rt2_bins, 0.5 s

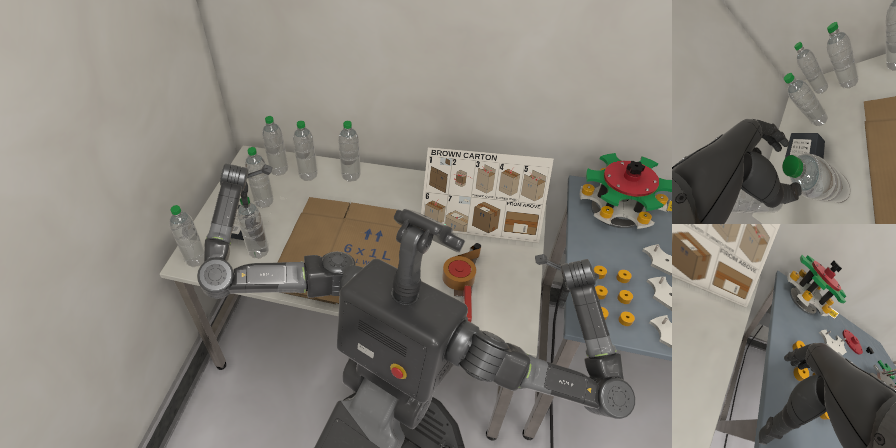R 480 -302 895, 0 0 -100, 100 0 0, 96, tips 15 -12 123, 21 106 124, 4 106 125, -13 107 122, -28 104 102. L 152 686 1018, 3 4 -100, -54 -84 -5, 56, tips 15 -12 124, 24 -82 125, 7 -83 125, -10 -40 66, -21 -39 60. Base. Camera -627 -405 2228, 51 46 -73, 60 -79 -7

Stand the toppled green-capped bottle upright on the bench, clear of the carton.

0 128 128 128 128 128 128 0 128 128 128 128 128 128 128 128 128 128 128 128 128 128 128 128 127 111 128 128 128 116 128 125 128 128 130 128 128 130 128 128 128 128 128 128 128 128 128 128
